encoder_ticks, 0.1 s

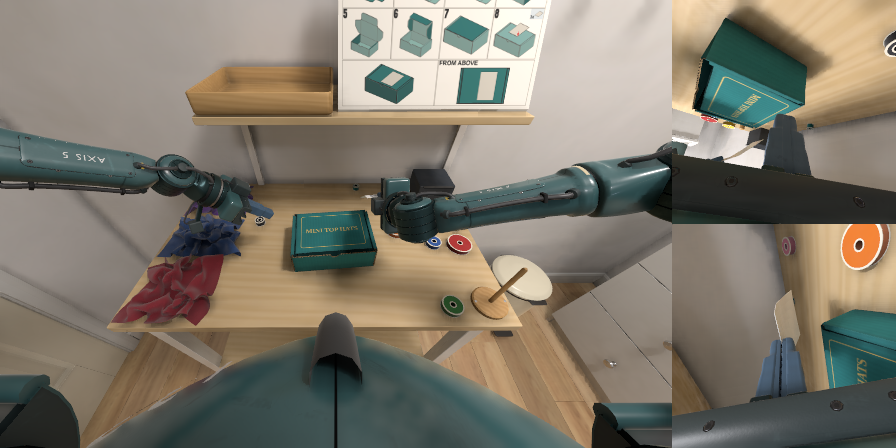R joints 96 37 -116 119 17 -70 14, 547 -116 174, 87 6 -49, -49 -5 -87, 0. L joints 119 46 -145 102 -32 19 123, 521 172 145, 33 -58 -74, 88 47 2, 0. Torso joints 379. Base. Head 0 46. Camera 110 0 528, 70 0 -72, 0 -100 0
3138,2464,725,3398,2243,1253,2208,0,3402,2569,397,3211,1688,2264,3450,0,379,0,0,2048,2048,2569

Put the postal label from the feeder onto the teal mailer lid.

3104,2369,749,3402,2248,1161,2240,0,3398,2569,398,3209,1687,2262,3447,0,381,0,0,2048,2047,2569
